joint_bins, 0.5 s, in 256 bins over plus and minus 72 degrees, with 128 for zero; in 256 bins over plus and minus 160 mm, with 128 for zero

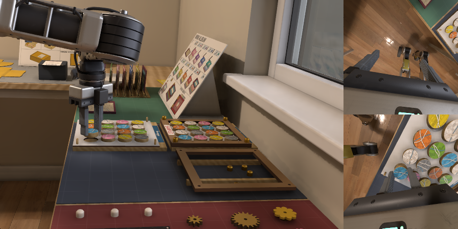R joints 80 39 -99 113 -103 80 -30, 378 -124 46, 0 0 -100, 96 28 0, 36. L joints -25 126 38 128 -60 76 -127, 324 240 249, 0 0 -100, 0 -100 0, 110. Torso joints 365. Base. Camera -91 -1027 384, 61 74 -27, 78 -62 7

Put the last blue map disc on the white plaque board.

127 128 127 127 126 127 127 0 128 128 128 128 128 128 128 255 128 128 128 128
